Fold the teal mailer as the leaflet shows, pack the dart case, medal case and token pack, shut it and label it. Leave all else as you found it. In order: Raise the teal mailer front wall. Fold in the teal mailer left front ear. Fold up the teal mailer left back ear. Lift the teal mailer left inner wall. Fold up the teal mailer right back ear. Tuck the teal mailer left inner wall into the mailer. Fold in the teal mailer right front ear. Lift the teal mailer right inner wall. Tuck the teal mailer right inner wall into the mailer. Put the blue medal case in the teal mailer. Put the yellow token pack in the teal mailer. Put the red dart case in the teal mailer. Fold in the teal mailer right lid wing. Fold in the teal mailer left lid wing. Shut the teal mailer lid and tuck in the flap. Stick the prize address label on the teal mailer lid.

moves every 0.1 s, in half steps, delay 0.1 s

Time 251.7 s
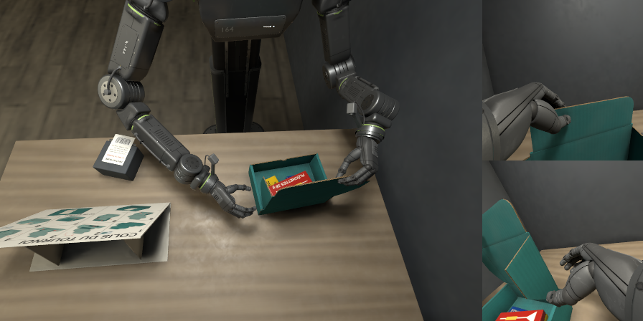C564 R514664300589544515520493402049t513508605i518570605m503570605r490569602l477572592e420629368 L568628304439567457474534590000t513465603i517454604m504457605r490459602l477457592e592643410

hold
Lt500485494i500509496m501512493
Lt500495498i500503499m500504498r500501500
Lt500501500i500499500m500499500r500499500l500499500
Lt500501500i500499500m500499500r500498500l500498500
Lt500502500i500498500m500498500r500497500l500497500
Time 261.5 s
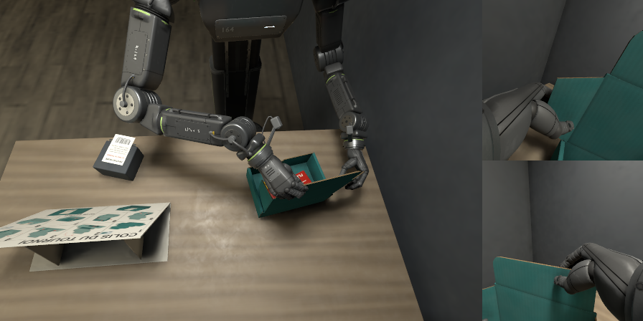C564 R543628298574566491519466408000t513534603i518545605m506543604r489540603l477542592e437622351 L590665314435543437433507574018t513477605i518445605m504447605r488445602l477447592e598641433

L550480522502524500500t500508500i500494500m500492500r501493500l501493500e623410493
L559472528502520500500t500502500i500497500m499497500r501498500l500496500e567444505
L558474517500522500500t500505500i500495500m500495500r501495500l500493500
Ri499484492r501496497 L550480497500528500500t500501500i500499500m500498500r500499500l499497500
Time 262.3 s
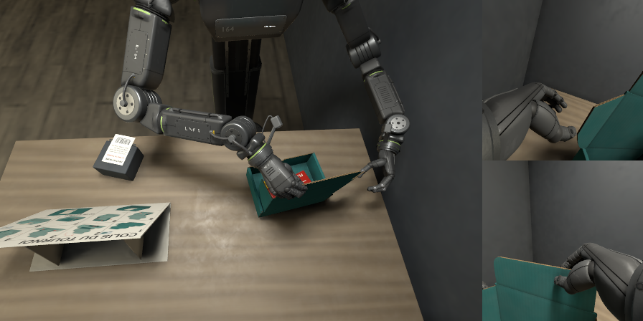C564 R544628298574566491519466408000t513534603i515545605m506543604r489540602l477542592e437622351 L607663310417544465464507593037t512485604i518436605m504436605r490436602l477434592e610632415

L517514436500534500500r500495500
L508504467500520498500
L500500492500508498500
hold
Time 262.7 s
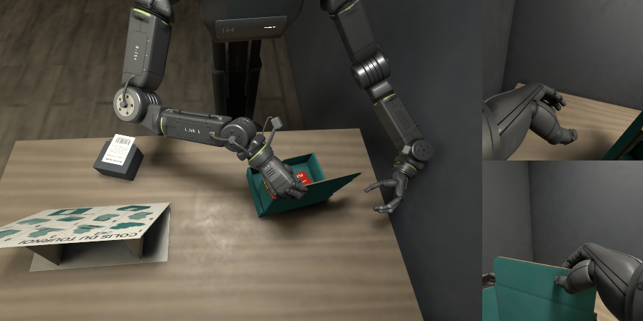C564 R544628298574566491519466408000t513534603i515545605m506543604r490540602l477542592e437622352 L609665302412543478479507598046t512490604i518432605m504432605r489431602l477429592e608627396

L499498504
hold
Ri501484492m498490494
L476500513500496498500t500501500i500498500m500498500r500498500l500499500
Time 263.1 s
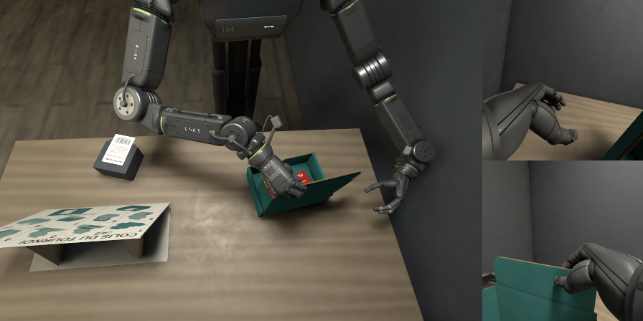C564 R543628298574566491519466408000t513534603i515545605m506543604r490540602l477542592e437622352 L609665302413543479480507598046t512490604i518432605m503432605r490431602l477429592e608627395

L441500534500490498500t501500500i499500500m499500500r500499500l500500499
L422498554500488500500t500502500i500498500m500498500r500498500l500498500
Ri499485493m497489494 L424494563i500499500
L435494559e504518583
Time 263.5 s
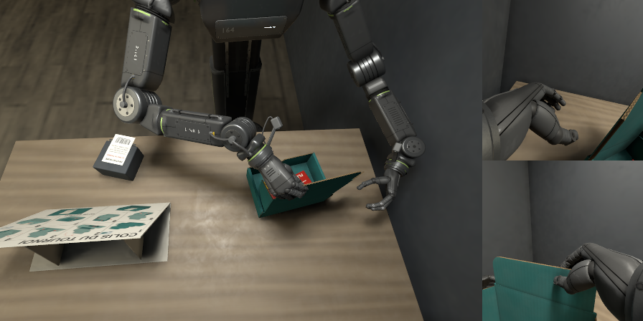C564 R544628298574566491519466408000t513534604i517544605m507543604r490540602l477542592e437622352 L600665307414545474475507597048t513491604i518430605m503430605r489430602l477428592e608633412

L439496550
L436498539
Ri498486493m499491494r501493496l501498499 L431498525t502500500i500501500r500501500
L428500510t502498500i500502500m500501500r500502500l500503500
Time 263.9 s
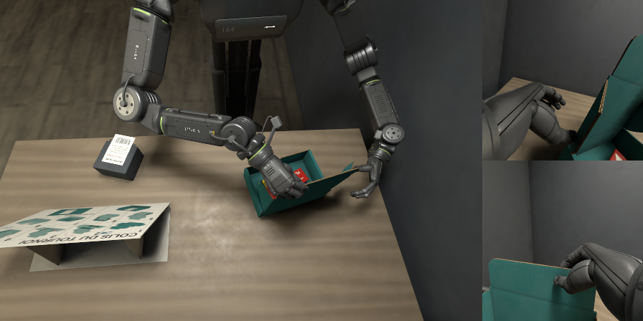C564 R543628298574566491519466408000t513534604i518544605m505542604r490540602l476542592e437622351 L590665315414544473474507596048t511490604i518430605m503429605r489429602l477427592e608635422

L429500496t502493500i500504500m500502500r500505500l500505500
Rm498489493r502495497 L439500488t502485498i500508499m500505499l500505500
L452500485t503475495i499514499m500508499r500505500l500505500
L466500486t503476494i499513498m500508499r500504500
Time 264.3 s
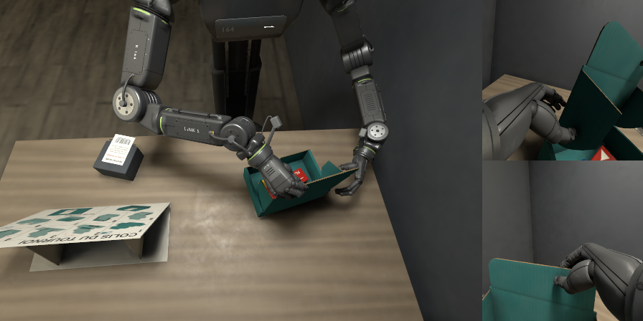C564 R543628298574566491519466408000t513534604i519545605m504542604r489540602l477541592e437622351 L578665314414544474474507596029t511478603i518438605m503434604r489434602l477433592e606637422

Rm500492496r502493496l502499500 L476498486t503482495i500510498m500507499r500505500l500505500
Rm501494496 L480498487t502486495i500512497m500508499r500505500l500505500
L482498488t502489496i500512497r500508500l500507500
L484498490t502491497i500512498m500505500
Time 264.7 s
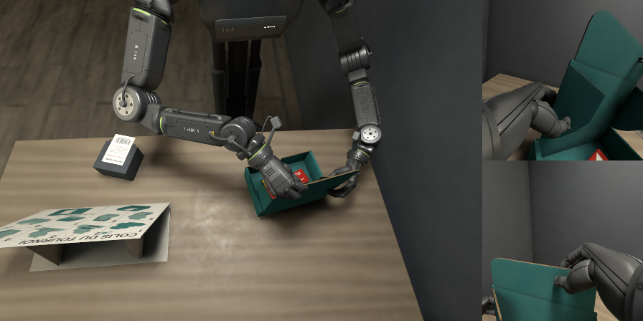C564 R543628298574566491519466408000t513534604i519545605m502542604r489540602l477541592e437622351 L575665312414544474474507596010t512466600i517445604m503442603r490439602l477438592e604637419

Rl500499499 L486498491t502493498m500504500r500506500l500506500
L487498493t502490497i500511497m500504500
L488500491i500511496m500504499r500503500
L488500491t503486494i500512496m500504499r500503500l500503500
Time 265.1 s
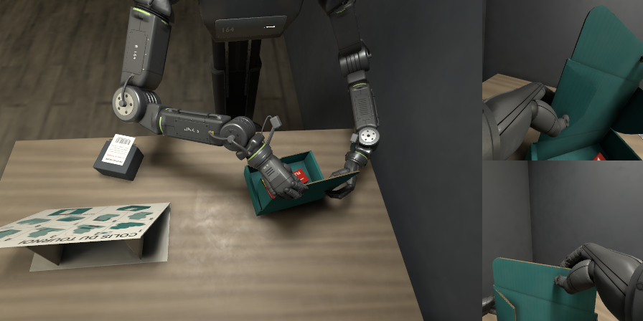C564 R543628298574566491519466408000t513534603i519545605m503542604r489539602l477541591e437622351 L574665310414544473474507596003t511464600i517449604m504448603r490446602l477444592e604637418

Rt501525487i498484492m501492496 L488502489i500513496
L488502489t504483493i500514495m500504499r500503500l500503500
L488502489i500515495m500504499
Rt502524488i500483491m500491495 L488502491t504483492m500505498r500502500l500502500
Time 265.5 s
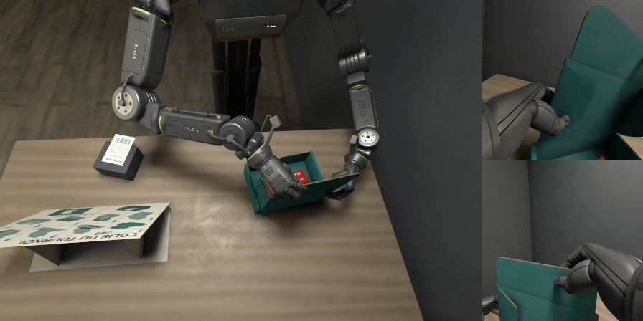C564 R543627298574566490519466408000t512535603i515545605m504543604r489539602l477541591e437621351 L573665309414544473474507596002t512463601i518449604m503449603r490449602l477447592e603638416

Li499516494
hold
Rt501524488i498483492m502494497
L490502500t502488495i499511496m500503499
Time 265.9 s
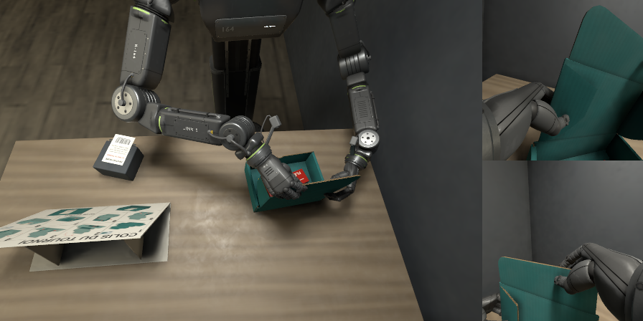C564 R542627298574566490519466408000t513534603i519545605m502542604r489539601l477540591e437621351 L573665308414544473474507596002t512463601i517449604m503449603r489450602l477449592e603638416

L491502502t502493497i500509497m500502499
Rm501493496 L493502505t501496499i500504499m500501500
L494502507t501500500i501500500m500501500r500499500
L496500509t500501500i500499500m500499500l500499500
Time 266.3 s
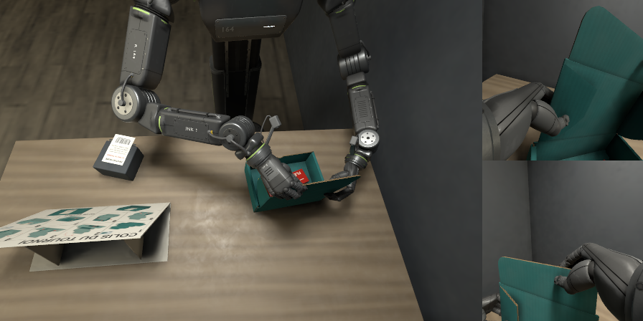C564 R542627298574566490519466408000t513534603i518545605m503542604r489539601l477540591e437621351 L573665308414544473474507596003t511464601i517448605m503449604r489450603l477449592e603638416

L498500510t500499500i500501500m500500499
L502500511t500500499i500501500
L506498512t501500500i500501500m500500499r500499500l500499500
L509498514t501509501i500494499m500493500r500496499l500493500
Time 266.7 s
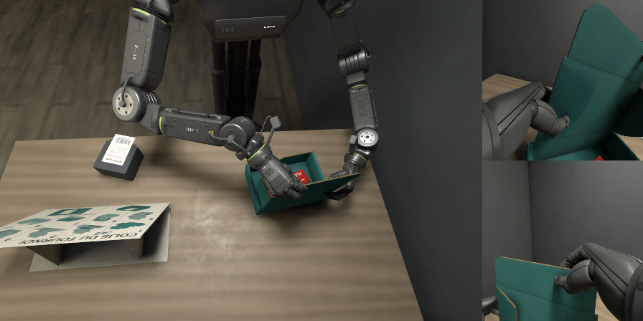C564 R543628298574566491519466408000t513534603i518545605m503542604r489539602l477541591e437622351 L573665310414544474474507596007t511466601i517446605m503447603r489448603l477448592e604638418

L512498517t501513502i500492499m500491501r500489500l500492500
L518498521t501515502i500492499m501491501r500491500l501492500
L522498521t501516502i500494500m500494501l500494500
L526498520t502516501i500495501m500495501r500495500l500492500
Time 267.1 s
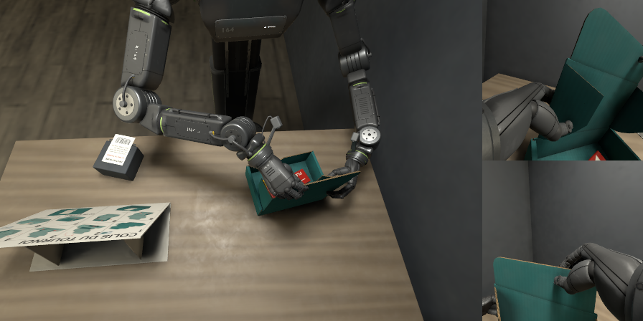C564 R543628298574566491519466408000t513534603i518545605m503542604r489539602l477541591e437622351 L576665312414544474474507596029t512479603i517438604m503438604r489439603l477440592e605637420

L534498522t502513501i500497501
L558496526t501512500i500495501m500495501r500493500l500493499
L589498531t500502500i500495500m500495500r500494500l500494499e524482514
L590498529t499498500i500496500
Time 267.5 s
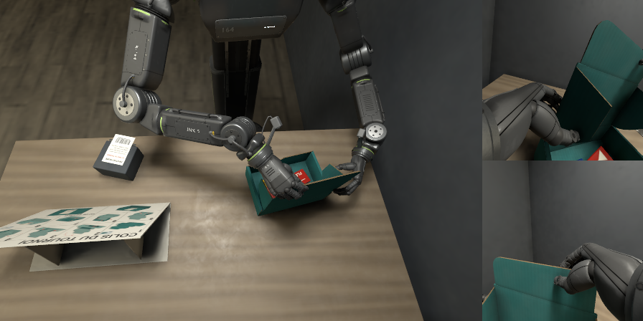C564 R543628298574566491519466408000t513534604i518545605m503542604r489539602l477541591e437622351 L583665316414544474474507596051t514496604i518432606m503433605r489433603l477431592e607636423

L560498518t499495500i500499500l500498500
hold
L502498502
hold
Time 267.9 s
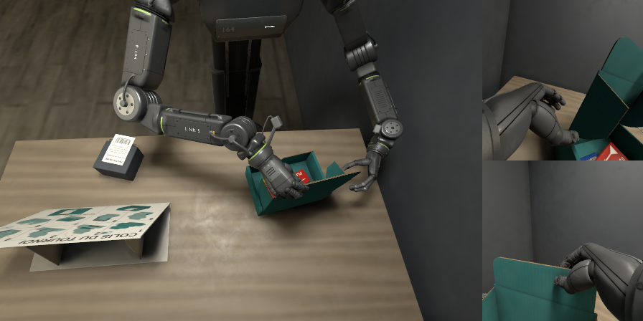C564 R544628298574566491519466408000t513534603i518545605m503542604r489539602l477541591e437622351 L593665319414544474474507596049t513492604i518430605m503430605r489430603l477428592e609634424

hold
R498498510490498498500 L500498510495506495500i500501500m500501500
R493500523477494495500 L501500521487516485500t500499500i500501500l500501500
R489504532463492492500 L502500529481524477500
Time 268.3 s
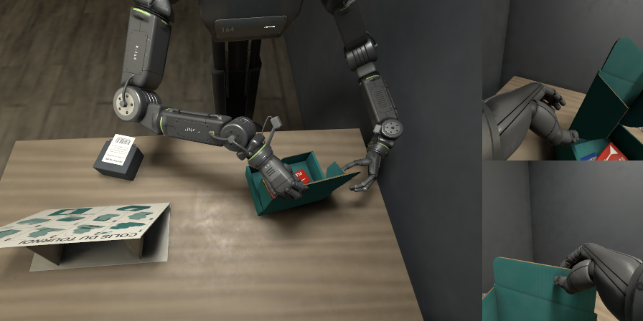C564 R543628299575565490520463409000t513534603i518545605m503542604r489539602l477541591e436623353 L593665320414545475476509597048t513491604i518431605m503430605r489430603l477428592e609634424

R488508536457492490500 L501500533477528474500r500501500
R488512536454492487500 L500500535478530472500
R489518532454496487500t499524488i498482491m501493496r502496498 L500500535478532472500t500499500
R491524531454498487500 L500500535478532472500i500501500m500501500
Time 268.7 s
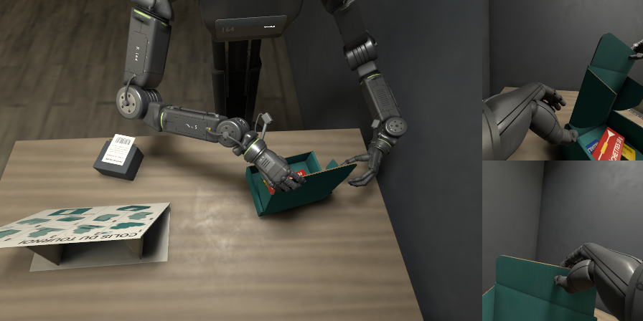C564 R542629305581555477521438425000t514535603i518546605m503542604r490538601l477540591e434633364 L594665326419557483498526597047t513490604i518431605m503431605r489431603l477429592e609634425

R492530527454500487500 L499502533477532474500l500501500
R493536523454502487500t498522489i499480489m501492495r500497498 L497502532477530474500t500496500i500502500
R494544519456502488500 L495504530477530474500t500499500i500501500
R494552515455502490500t502525486i499481492m502494497r500498499 L493506529478530472500m500501500r500501500
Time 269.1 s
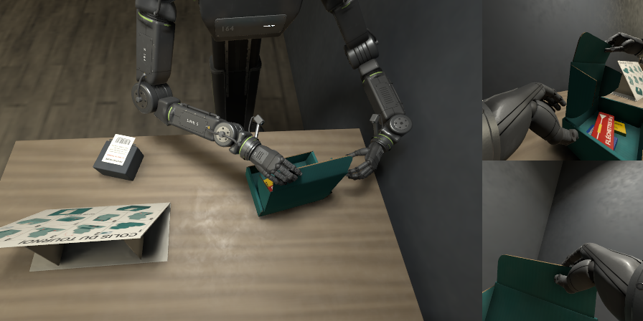C564 R541631309584541465516420443000t514537603i517548605m501542604r490539602l477540591e441645381 L594666332426566488517536592044t513488604i518432605m503432605r489431603l477430592e610633426

R495556511457502490500 L490506526478532472500
R496558507458502488500 L486508524478532472500
R499558504458502486500 L483510521480532473500i500501500l500501500
R500558500458502486500 L481512520478530472500t500499500m500501500r500501500
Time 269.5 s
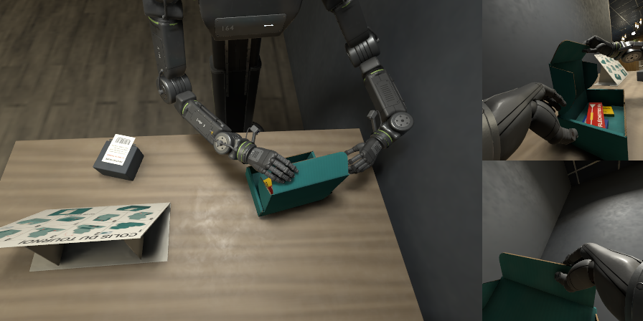C564 R540637312587524456510406467000t516539602i518548606m503547606r489545604l477544592e455650395 L592668337436576491540543581044t513489604i518433605m503432605r489432603l477430592e611632427

R502556498458502486500 L477512521478530472500t499500500
R503552495458502486500t503526485i498485493e546490468 L474512523477530474500t500496500i500502500
R504550493460502487500i499488494m501491495r501492497l500496499e532484442 L472512522477530474500t500499500i500501500
R499538494476500490500t502514494i500495498m500495498r501495498l501497499e511488451 L473512520477530474500m500501500r500501500
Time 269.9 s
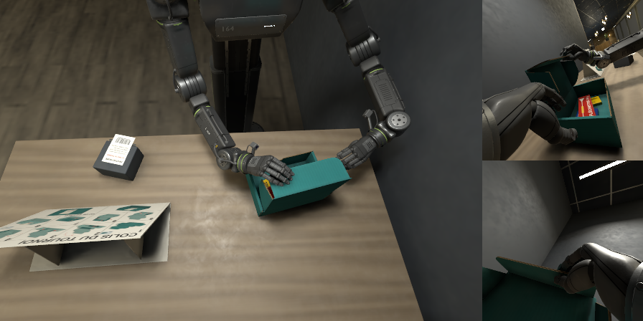C564 R540644311587504452502400495000t513535604i515544605m503547606r489548605l476547593e464649391 L589670341447585491561545565041t513487604i517434606m503433605r489433603l477431592e611632428

R494518499497500497500t501501500i502500500m500499500r500499500l501499500e491496484 L473514520478532472500l500501500
R493502503516498502500t501500500i501502501m500500499r501499499l500499500 L473514520478532472500
R490490506526498504500i501501500m500499499r500497499l499499500 L472514522478530472500
R488486508530498505500m500499499r501497499l500499500 L475510519482524479500
